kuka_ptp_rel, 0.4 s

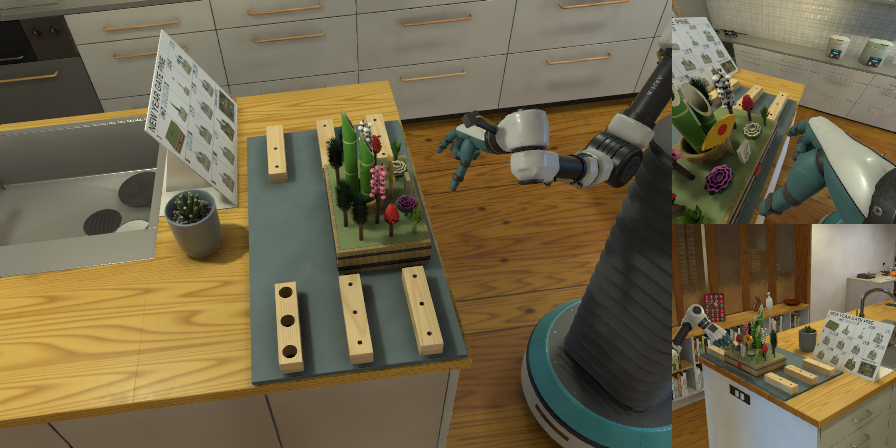R joints 35 -6 87 -54 -107 104, 529 -326 176, 44 -21 -87, -42 -91 0, 72, tips 15 -12 123, 15 105 124, 6 43 74, -10 41 65, -22 39 60. Torso joints 448. Base. Camera 1195 384 1054, -32 -59 -74, -85 53 -6

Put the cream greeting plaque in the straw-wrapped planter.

END
